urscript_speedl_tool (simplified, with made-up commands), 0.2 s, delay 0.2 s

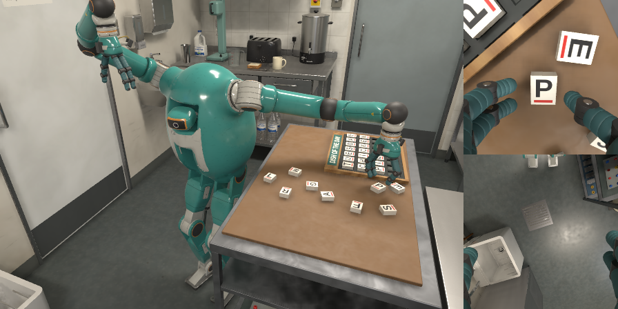R -393 292 1091, 0 100 0, 78 0 -62, 126, tips 0 -75 146, 12 74 147, -12 74 147. L 503 615 973, -1 100 -1, 49 0 -87, 48, tips 0 33 146, 12 -32 147, -12 -32 147. Base. Camera 679, -1 47 88, 100 2 0

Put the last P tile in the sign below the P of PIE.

right: speedl(in_tool([0.000, 0.000, 0.000, 0.00, 0.00, 0.00]), a=5)
right: rq_move(0)
right: set_thumb([0.000, 0.000, 0.000])
right: set_index([0.000, 0.000, 0.000])
right: set_middle([0.000, 0.000, 0.000])
left: speedl(in_tool([0.000, 0.000, 0.000, 0.00, 0.00, 0.00]), a=5)
left: rq_move(158)
left: set_thumb([0.000, 0.000, 0.000])
left: set_index([0.000, 0.000, 0.000])
left: set_middle([0.000, 0.000, 0.000])
set_base([0.000, 0.000, 0.00])
